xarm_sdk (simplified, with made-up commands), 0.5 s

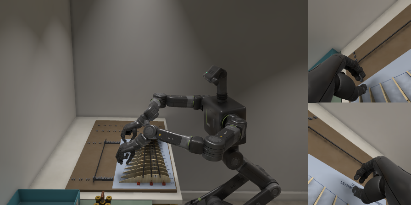R 631 3 95, 16 -1 -99, 97 -19 16, 13, tips 15 33 124, 24 61 125, 6 61 125, -10 40 65, -21 39 59. L 676 244 99, 16 -1 -99, -97 20 -16, 14, tips 15 -33 124, 24 -61 126, 6 -61 126, -10 -41 63, -22 -39 58. Base. Camera 804 1477 820, -21 -93 -31, -98 20 4
right.set_servo_cartesian([630.6, 2.9, 95.3, 170.6, -1.0, 78.9])
right.set_gripper_position(118)
right.move_thumb(15.0, 32.7, 124.0)
right.move_index(23.7, 60.9, 125.3)
right.move_middle(6.0, 61.3, 125.2)
right.move_ring(-9.8, 39.9, 65.2)
right.move_little(-21.2, 39.1, 59.2)
left.set_servo_cartesian([675.6, 244.5, 98.8, -170.6, 1.4, -101.3])
left.set_gripper_position(120)
left.move_thumb(14.9, -32.9, 123.9)
left.move_index(24.1, -61.5, 125.6)
left.move_middle(6.4, -61.4, 125.7)
left.move_ring(-10.0, -40.9, 63.1)
left.move_little(-21.6, -38.9, 57.6)
base.move(0.0, 0.0, 0.0)

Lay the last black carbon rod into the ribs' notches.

right.set_servo_cartesian([761.2, -18.7, 75.5, 162.4, -0.1, 80.0])
right.set_gripper_position(116)
right.move_thumb(15.3, 33.2, 124.0)
right.move_index(23.7, 60.3, 125.2)
right.move_middle(6.0, 61.4, 125.2)
right.move_ring(-9.8, 40.2, 65.7)
right.move_little(-20.8, 39.0, 59.5)
left.set_servo_cartesian([803.1, 225.2, 77.3, -162.3, 0.1, -99.7])
left.set_gripper_position(122)
left.move_thumb(15.0, -32.7, 124.0)
left.move_index(24.1, -60.7, 125.6)
left.move_middle(6.4, -60.7, 125.7)
left.move_ring(-9.9, -39.9, 65.8)
left.move_little(-21.4, -39.0, 58.7)
